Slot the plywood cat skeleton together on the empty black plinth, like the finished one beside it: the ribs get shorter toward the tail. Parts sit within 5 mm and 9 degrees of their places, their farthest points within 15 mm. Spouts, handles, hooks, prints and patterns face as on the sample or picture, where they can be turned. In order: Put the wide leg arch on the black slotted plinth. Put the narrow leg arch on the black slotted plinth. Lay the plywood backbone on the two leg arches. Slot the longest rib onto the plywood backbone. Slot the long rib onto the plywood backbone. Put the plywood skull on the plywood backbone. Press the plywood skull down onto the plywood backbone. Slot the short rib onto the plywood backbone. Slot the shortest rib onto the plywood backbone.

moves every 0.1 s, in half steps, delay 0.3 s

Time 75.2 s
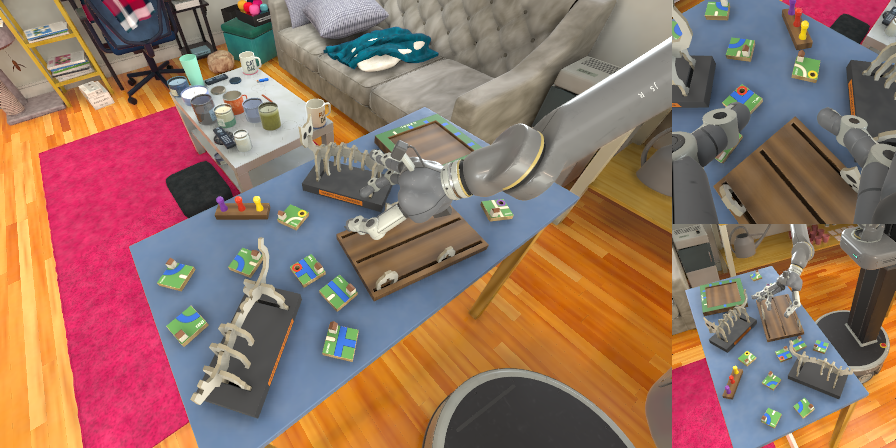C551 R513618358426559533539498592065t500455676i530622659m500543678r470624657e651535356

R540524540500538500500e495544507
R537524538500538500500e490546508
R532524537502536501500
R529522532503536500500
R523522526503536500500
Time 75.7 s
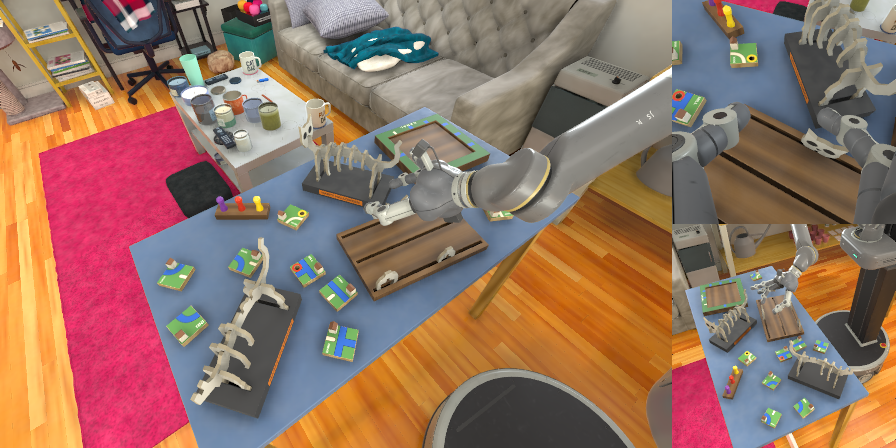C551 R524623369440558555566499575065t500455676i530622659m500543678r470624657e654546357

R518522520503534500500
R510522514501526498500
R504524508500518500500e470540504
R499520502500510500500
hold
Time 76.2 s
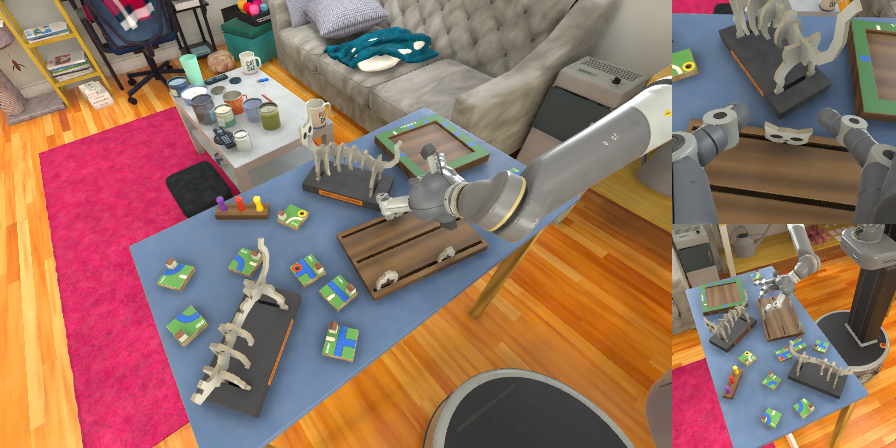C551 R533629378461557572587499549065t500455676i530622659m500543678r470624657e648557359

R500502500
hold
hold
R498508499
R500522500
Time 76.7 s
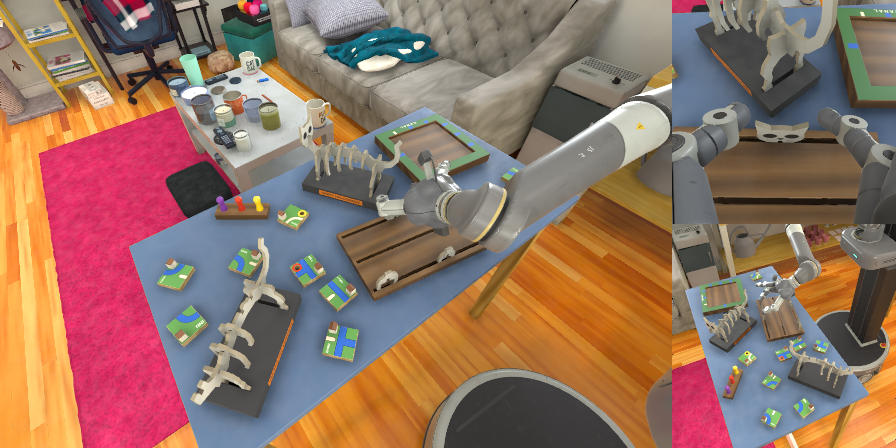C551 R533633379467557575591499541065t500455676i530622659m500543678r470624657e644563359

R500532500
R500534500
R500532500
R501528498
R501516498
